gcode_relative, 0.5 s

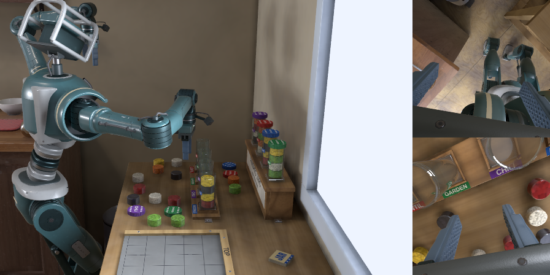R 397 -308 147, 1 0 -100, -62 -79 -1, 56. L 240 257 414, 0 0 -100, 0 -100 0, 110. Base. Camera -446 -1796 761, 50 81 -31, 85 -52 2

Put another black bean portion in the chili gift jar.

T1 G91 G1 X14.6 Y93.0 Z-57.4 A-0.3 B0.5 C-0.1 S56.3
